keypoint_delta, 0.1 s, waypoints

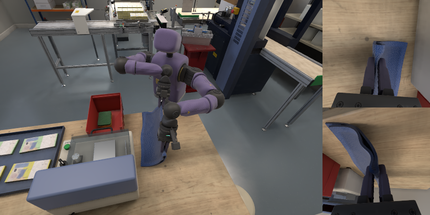R 24 570 594, -11 89 -43, 99 15 5, 7. L 36 570 333, -12 93 -34, -99 -14 -5, 5. Camera 661, 3 70 71, 100 -5 0

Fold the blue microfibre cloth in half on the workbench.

R519525501518503501509499501 L520526501508503500517501501
